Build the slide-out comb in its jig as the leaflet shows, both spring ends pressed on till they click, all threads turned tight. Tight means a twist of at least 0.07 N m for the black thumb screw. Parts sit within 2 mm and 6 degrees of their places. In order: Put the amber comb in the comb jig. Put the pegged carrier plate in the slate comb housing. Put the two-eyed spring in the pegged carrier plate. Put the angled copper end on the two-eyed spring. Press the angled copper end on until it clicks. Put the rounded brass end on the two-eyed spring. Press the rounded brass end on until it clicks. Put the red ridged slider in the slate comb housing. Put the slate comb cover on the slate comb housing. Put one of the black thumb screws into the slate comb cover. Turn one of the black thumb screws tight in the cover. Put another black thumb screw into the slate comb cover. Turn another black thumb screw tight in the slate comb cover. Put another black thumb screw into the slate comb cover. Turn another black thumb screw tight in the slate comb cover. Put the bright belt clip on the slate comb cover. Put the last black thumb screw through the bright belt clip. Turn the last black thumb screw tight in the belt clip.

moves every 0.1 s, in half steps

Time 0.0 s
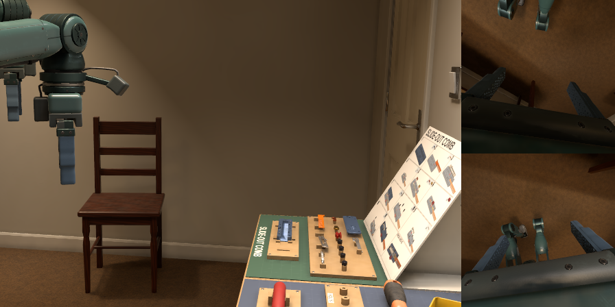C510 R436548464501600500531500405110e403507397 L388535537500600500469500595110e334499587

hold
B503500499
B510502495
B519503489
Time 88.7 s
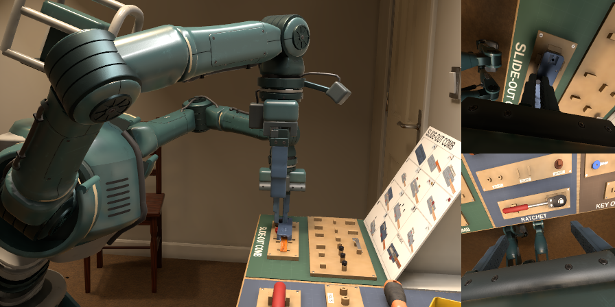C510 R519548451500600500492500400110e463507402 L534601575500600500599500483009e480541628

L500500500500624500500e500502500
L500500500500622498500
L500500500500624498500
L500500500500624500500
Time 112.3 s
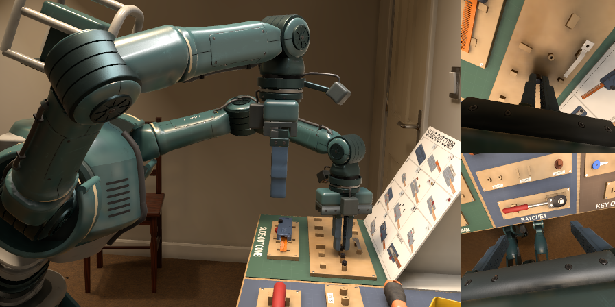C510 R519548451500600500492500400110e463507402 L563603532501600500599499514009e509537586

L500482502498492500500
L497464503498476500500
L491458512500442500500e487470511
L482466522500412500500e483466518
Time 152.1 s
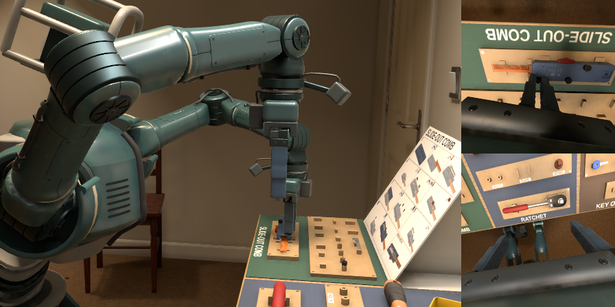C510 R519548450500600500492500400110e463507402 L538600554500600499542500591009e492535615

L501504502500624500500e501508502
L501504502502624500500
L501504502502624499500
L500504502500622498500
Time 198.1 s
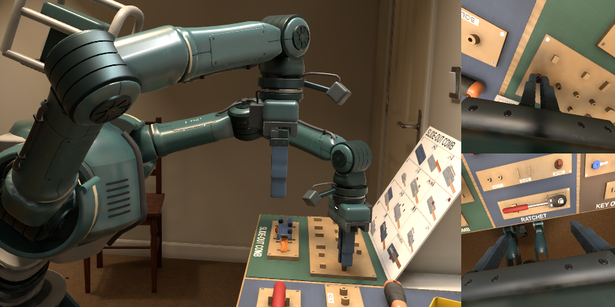C510 R519548451500600500492500400110e463507402 L560603510500600500487500599009e512537569

hold
hold
L500480502500494500500
L498460510500486500500
L488454538500462500500
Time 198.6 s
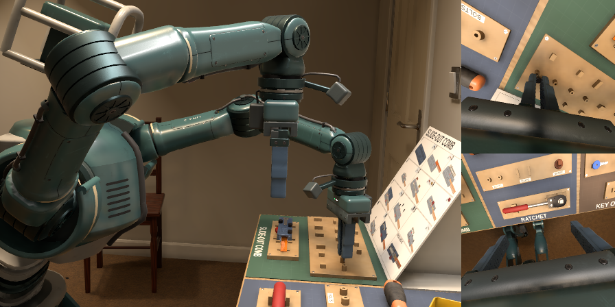C510 R519548450500600500492500400110e463507402 L560598512500600500479500598009e512535569

L476466570500438500500e478462571
L471482594500426500500e470462589
L469492601498422500500e464470594
L468500603500420502500e458480595
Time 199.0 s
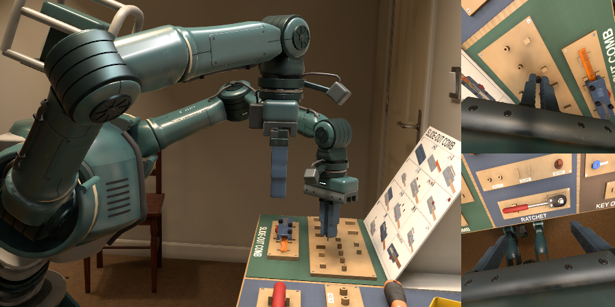C510 R519548451500600500492500400110e463507402 L554594531501600499432501573009e506528587

L468500603500420502500e456484586
L466500603500420502500
L466500603500420500500
L468500603500422500500e447510582
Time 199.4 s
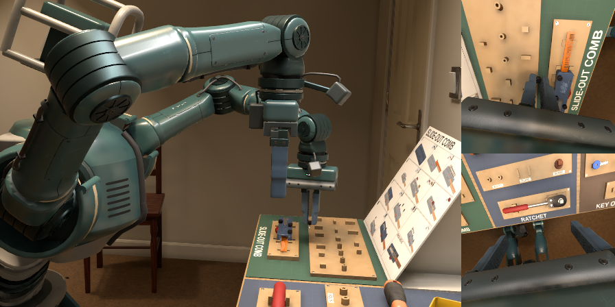C510 R519548451500600500492500400110e463507402 L548594551501600499405501531009e496526605

L468500603500422502500e445520579
L468500603500422502500
L466502603502422500500e440530570
L469506593502428500500e444536560
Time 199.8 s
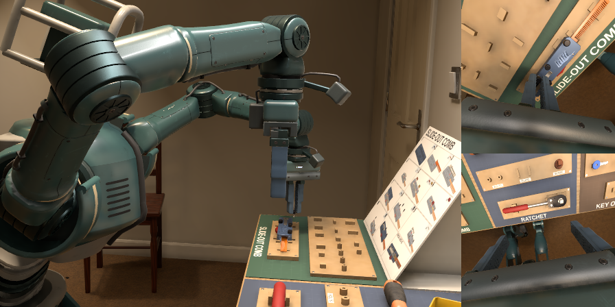C510 R519548451500600500492500400110e463507402 L541594575501600500405501469009e483530621

L475512578500436500500e449528547
L486518550500456500500e471518526
L493520521501476502500
L499514506
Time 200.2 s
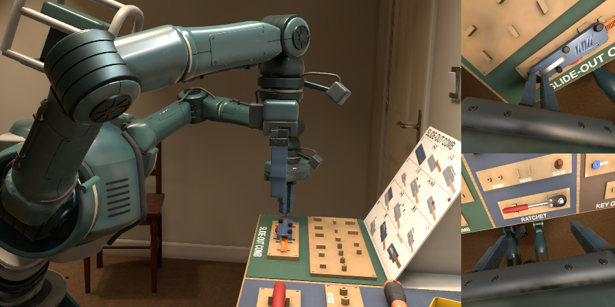C510 R519548451500600500492500400110e463507402 L538597584500600500417500444009e476535628

L502506500500498500500
hold
hold
L500502500
L500506500
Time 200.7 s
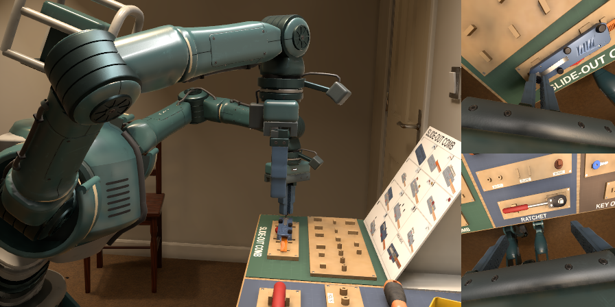C510 R519548451500600500492500400110e463507402 L539598584500600500418500443009e476535628

L500506502
hold
L500504502
L500506502
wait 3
L500504502
hold
L500506502
hold
hold
L501504502
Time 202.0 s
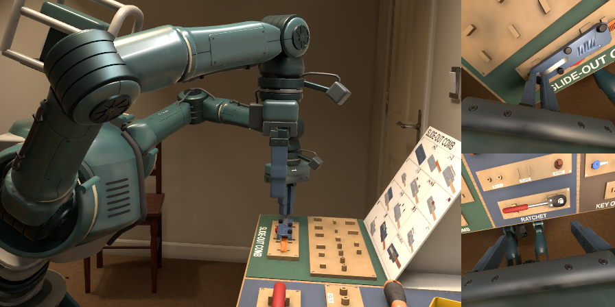C510 R519548450500600500492500400110e463507402 L539598584501600500417500444009e476536628

hold
hold
L500504502
L498504501
L498504500
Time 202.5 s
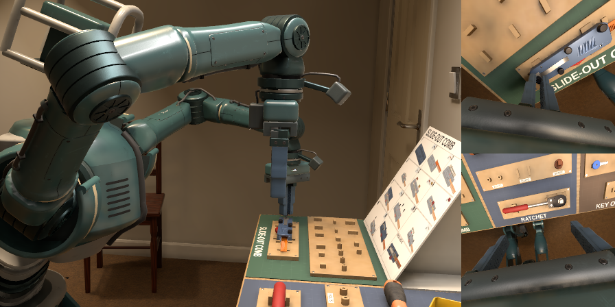C510 R519548450500600500492500400110e463507402 L539598585501600500417500444009e476536628

hold
L500504498
L500504500
L500506500
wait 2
L500500502
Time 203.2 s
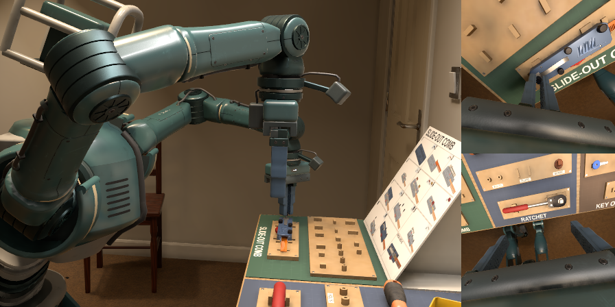C510 R519548451501600500492500400110e463507402 L539598584501600500417500444009e477536628

L500496502
L500494500
hold
hold
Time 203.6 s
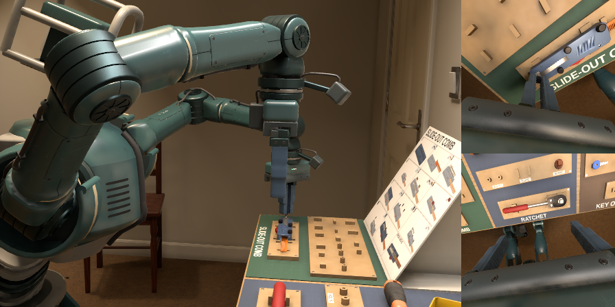C510 R519548451500600500492500400110e463507402 L539598585500600500417500444009e476536628

hold
L500504500
L500508500
L500508500
L500504502
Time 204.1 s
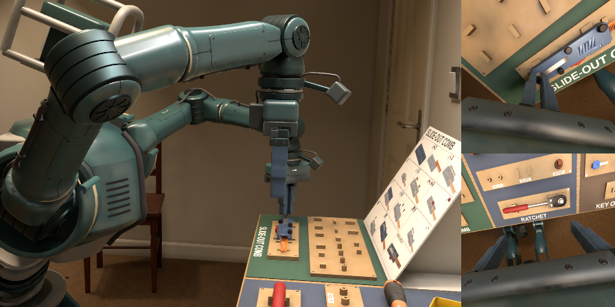C510 R519548451500600500492500400110e463507402 L539598585501600500417500444009e477536628

hold
L500506502
hold
hold
hold
L500504502500500500500
hold
L500506500
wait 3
L500504502
hold
hold
L498504501
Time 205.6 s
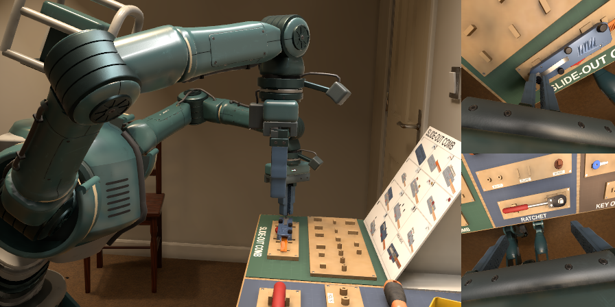C510 R519548450500600500492500400110e463507402 L539598585501600499417500444009e476536628

L498504500
L500504500
hold
hold
L500506500
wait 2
L500500500
L500496500
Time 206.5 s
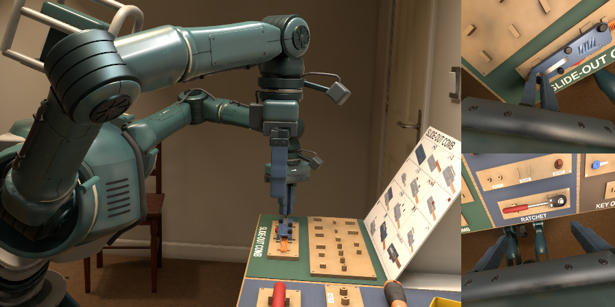C510 R519548451500600500492500400110e463507402 L539598585501600500417500444009e476536628

hold
L500496500
hold
hold
L500504500
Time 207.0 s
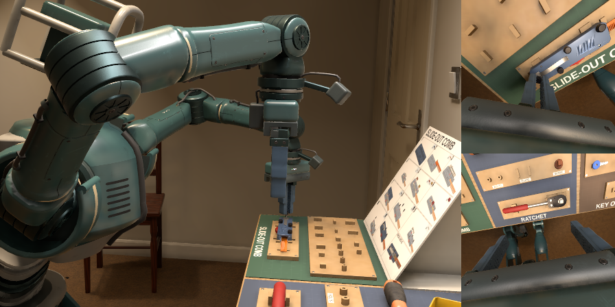C510 R519548451500600500492500400110e463507402 L539598585501600500417500444009e476536628

L500508500
hold
L500504502
hold
L500506502
L500506500
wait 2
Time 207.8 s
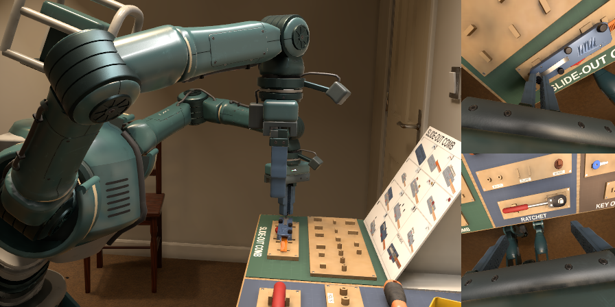C510 R519548450500600500492500400110e463507402 L539598585501600499417500444009e476536628

L500504502
hold
hold
L500506500
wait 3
L501504502
L500504502
hold
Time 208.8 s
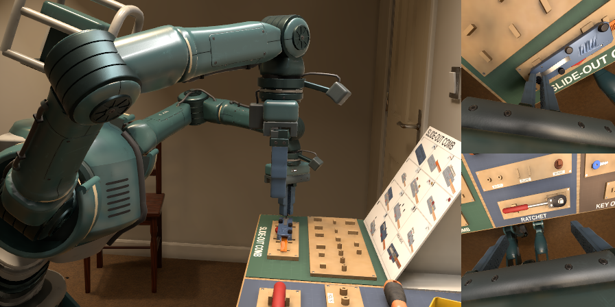C510 R519548451500600500492500400110e463507402 L539599585501600500417500444009e476536628

hold
L499500498
L500500498
L502500499
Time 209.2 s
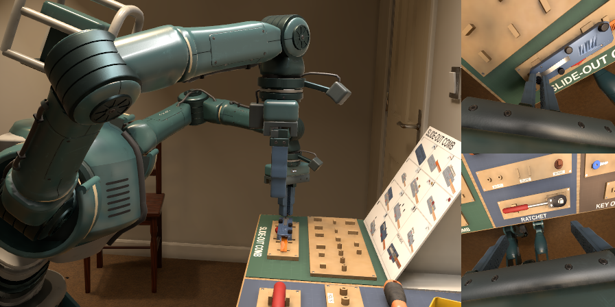C510 R519548451500600500492500400110e463507402 L539599585501600500417500444009e476536628

hold
L500502500
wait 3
L500504500
L500508500
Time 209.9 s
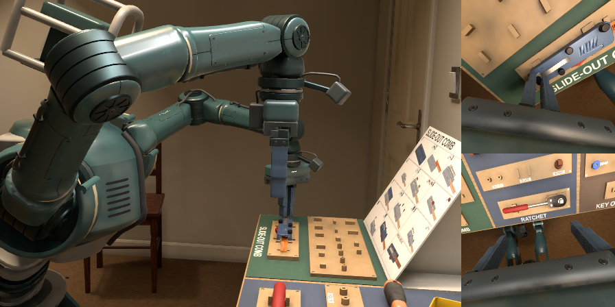C510 R519548451500600500492500400110e463507402 L539600585501600500417500444009e476537628

L500508500
hold
hold
L502504500500548500500
L502504500500598500500
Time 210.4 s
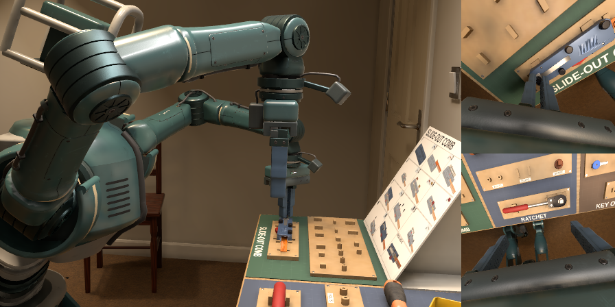C510 R519548451500600500492500400110e463507402 L539600585500600500411500454009e477537628

L502504500500622500500
L502504500500624498500e500506502
L500504500500624498500
L500504500500624500500
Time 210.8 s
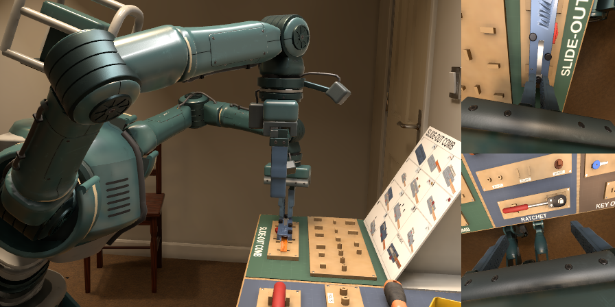C510 R519548451500600500492500400110e463507402 L539600585501600500408501538009e477539629

L500504500500624500500e502502499
L500504500500624500500
L500504500500626500500
L500504502500626500500
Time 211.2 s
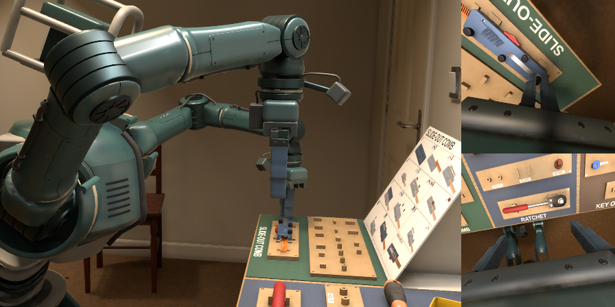C510 R519548450500600500492500400110e463507402 L539600584500600500471500596009e477540629

L500504502500624500500e500504502
L500504502500624500500
L500504502500624500500
L500504502500624498500e498504501
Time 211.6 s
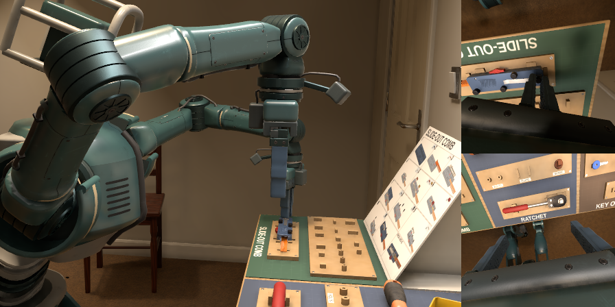C510 R519548450501600500492500400110e463507402 L539600584500600500556500583009e477541629

L500504502500624498500
L500504502500624500500
L499504504500624500500
L501504504500624500500e500504502
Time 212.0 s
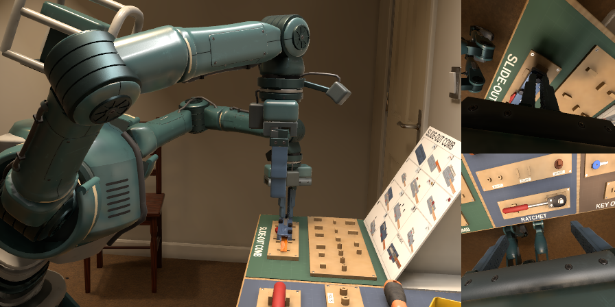C510 R519548450500600500492500400110e463507402 L539600584500600499598500520009e477543630

L501504502500624498500
L501502502502626499500
L501502502500626498500e500502500
L501502502500624500500
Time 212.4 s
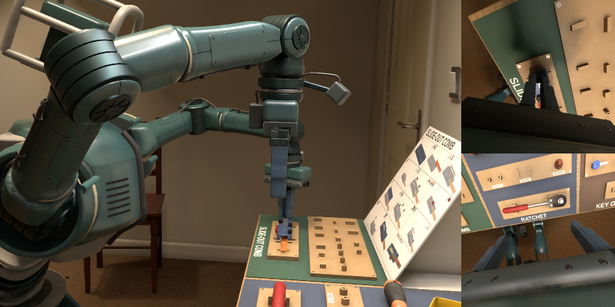C510 R519548451500600500492500400110e463507402 L539600584500600499570499428009e477543630

L501502502500624498500
L501502502500624498500e500502500
L502502500500624498500
L502502500500616498500
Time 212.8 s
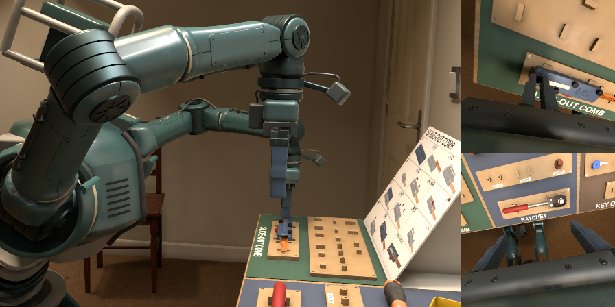C510 R519548451500600500492500400110e463507402 L539600584500600500488500401009e477544630

L502502500500574498500
L502502500500530500500
hold
hold
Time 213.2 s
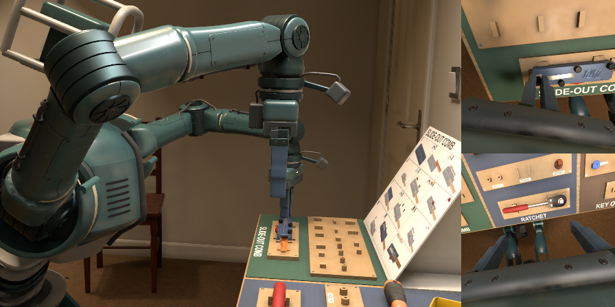C510 R519548451500600500492500400110e463507402 L539600585500600500456500410009e477544630

L502500500500448500510e500492498
L502498500500400500506
L502498500500378500500
L500498500500376500500e500498500
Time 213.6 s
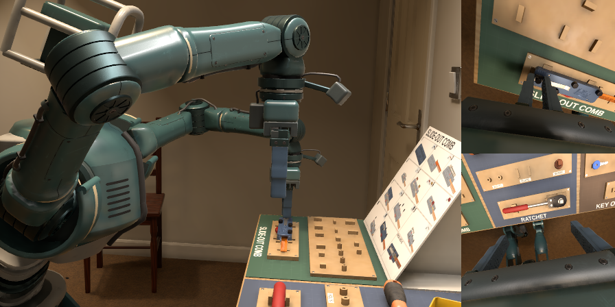C510 R519548451500600500492500400110e463507402 L539600585500600499511499401015e477544630

L500500500500376500500
L500500498500376500500e500492498
L500500500500376500500
L500498500500376500500
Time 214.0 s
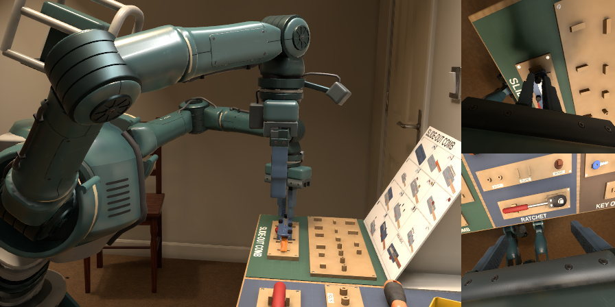C510 R519548451500600500492500400110e463507402 L539600585501600499584499446015e477543630

L498500500500376500500e500494498
L500500500500376500500
L500500500500376500500
L500500500500376502500e500492498
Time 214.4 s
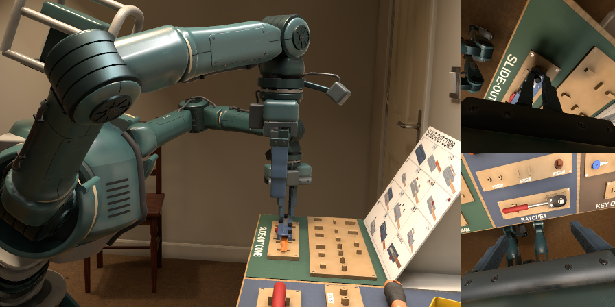C510 R519548451500600500492500400110e463507402 L539600585501600500595499532015e477542630

L500500500500376502500
L500498500500376500500
L500502500500376500500e498498501
L500502500500376500500
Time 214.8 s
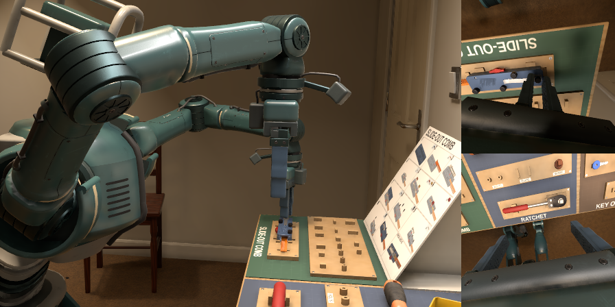C510 R519548451500600500492500400110e463507402 L539600585501600500535500594015e477541629

L500500500500376500500e501488496
L500500500500376500500
L500498500500376500500
L500500500498376500500
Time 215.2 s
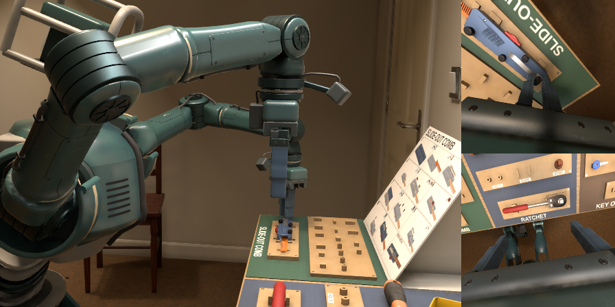C510 R519548451500600500492500400110e463507402 L539600585500600500449500586015e477539629

L500500500498376500500e498492500
L500500500500376500500
L500498498500376500500
L500502500500376502500e500494498
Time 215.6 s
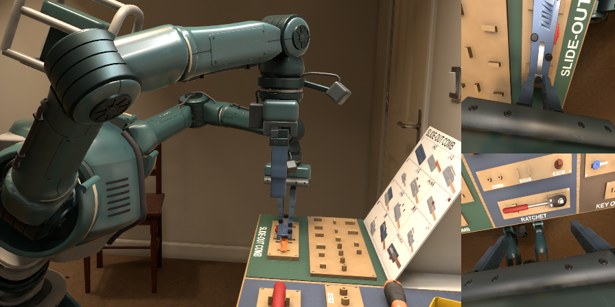C510 R519548451500600500492500400110e463507402 L539600584501600500401501514015e477538629

L500502500500376502500
L500500500500384500500
L500498500500426500500
L500500500500472500500
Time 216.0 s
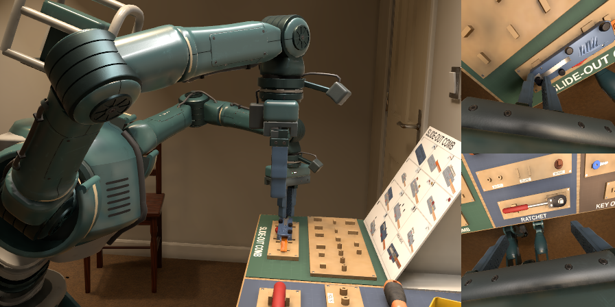C510 R519548451500600500492500400110e463507402 L539600585500600500418500443015e477538629

hold
hold
L500500500500550500485e498496500
L500500500500598500500
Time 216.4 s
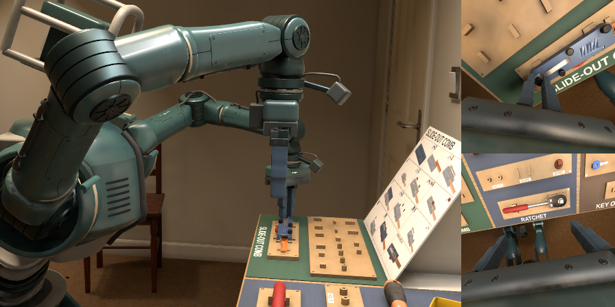C510 R519548451500600500492500400110e463507402 L539600585500600500413500451011e477537628

L500498500500622498500
L500498500500624498500e500506502
L500500500500624500500
L500500500500624500500
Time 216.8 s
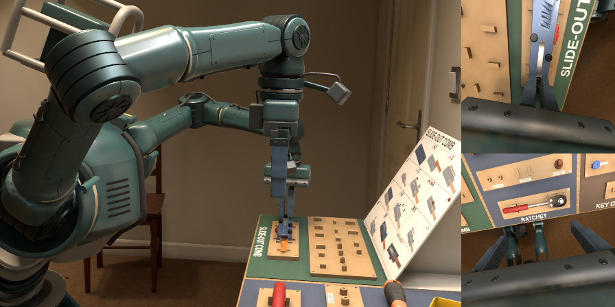C510 R519548451500600500492500400110e463507402 L539600584501600500407501536009e477539629

L500500500500624500500e500504502
L500498500500624500500
L500498500500624500500
L502500500500624500500e500502500
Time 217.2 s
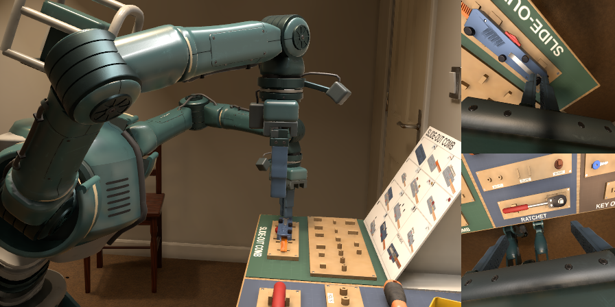C510 R519548451500600500492500400110e463507402 L539600584500600500469500595009e477540629

L502500500500624500500
L502498500500624500500
L502498500498624500500e500506502
L500498500499624498500
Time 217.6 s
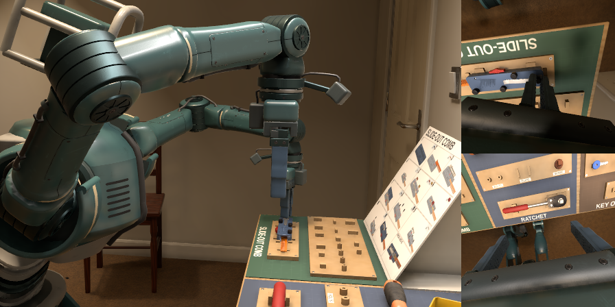C510 R519548451500600500492500400110e463507402 L539600584500600500555500583009e477541629

L500500500500624498500
L500500500500624498500e500500500
L500500500500624500500
L500498500500624500500
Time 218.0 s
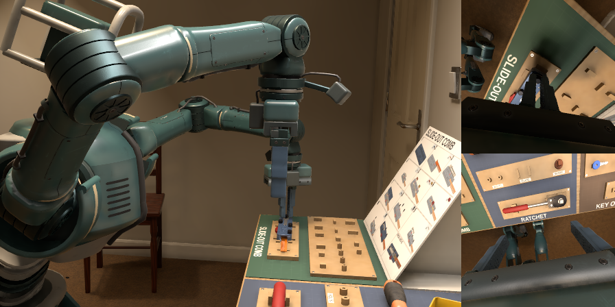C510 R519548451500600500492500400110e463507402 L539600585501600499598500521009e477542630

L500500500500624500500
L500500500500624500500e500500500
L500500500500624498500
L500498500500624498500
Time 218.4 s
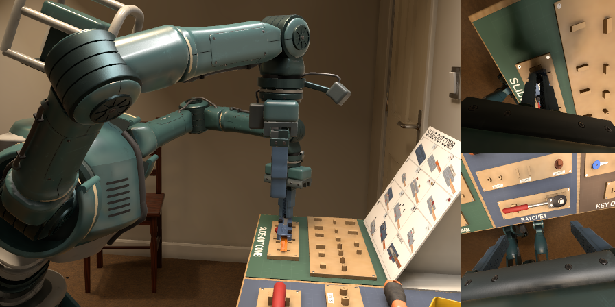C510 R519548451500600500492500400110e463507402 L539600584500600500570499429009e477543630

L500498500500624500500
L500498500500624500500e500500500
L500498500500624500500
L500498500500616500500
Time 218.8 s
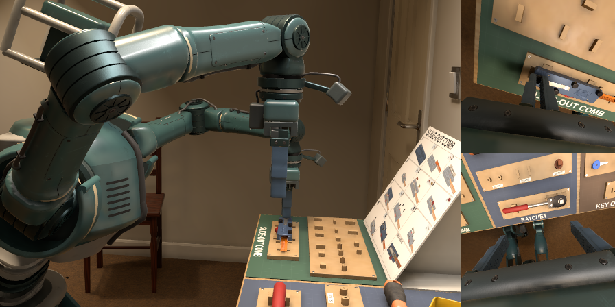C510 R519548451500600500492500400110e463507402 L539600584500600500488500401009e477544630

L500500502500574500500
L500500502498528500500
hold
L502498500500500500500
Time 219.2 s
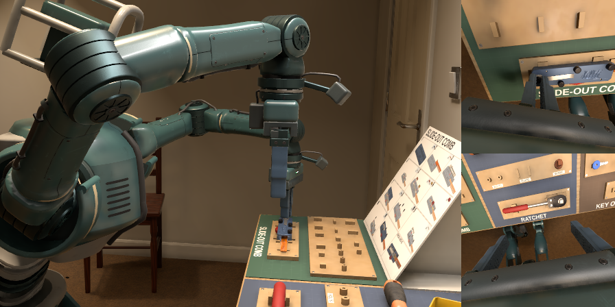C510 R519548451500600500492500400110e463507402 L539600584500600499456500410009e477545630

hold
hold
L500498502500450500510e498492500
L500498502500400500507
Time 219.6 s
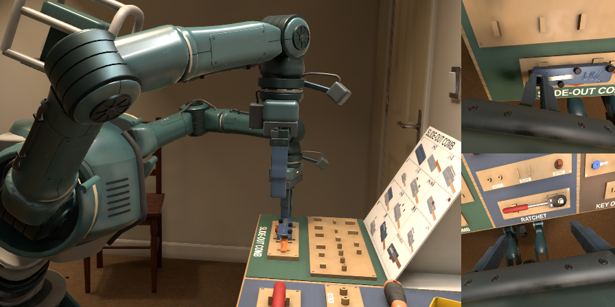C510 R519548451500600500492500400110e463507402 L539600584500600500459500409009e477544630

L500498500500376500500
L500500500500376500500e498494500
L500500500500376500500
L500500498500376500500
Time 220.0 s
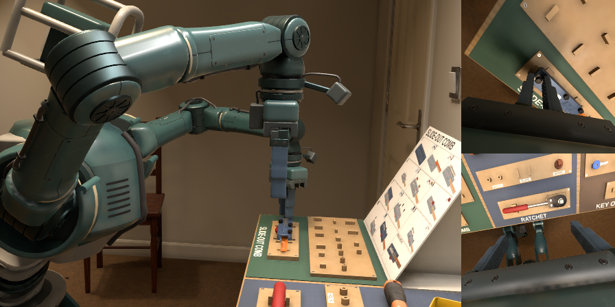C510 R519548451500600500492500400110e463507402 L539600585500600500553499415016e477543630

L500500500500376500500e500492498
L500500500500376500500
L500500500500378500500
L500500500500378500500
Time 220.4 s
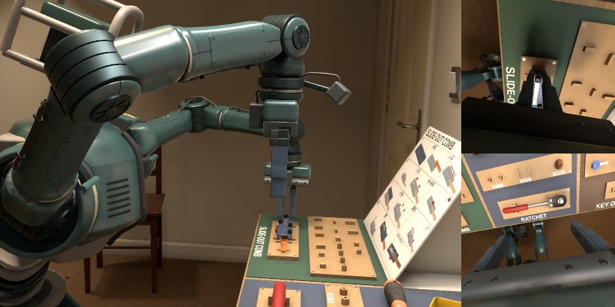C510 R519548451500600500492500400110e463507402 L539600584501600500599499487016e477542630

L500500500500376500500e498492500
L498500500500376500500
L500500500500376500500
L500500500500376502500e500498500
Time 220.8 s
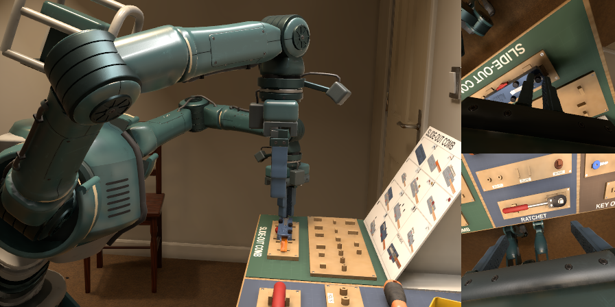C510 R519548451500600500492500400110e463507402 L539600585501600500572499569016e477541629

L500500500498376500500
L500500500500376500500e498492500
L500502500500376500500
L500500500500376500500e501488496
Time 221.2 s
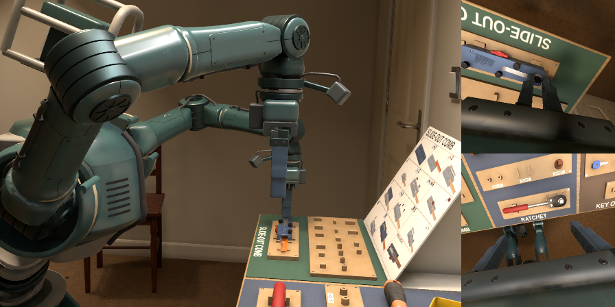C510 R519548451500600500492500400110e463507402 L539600585501600500492500600016e477540629

L500500500500376500500
L500498500498376500500
L500500500498376500500
L500500500500376500500e500494498
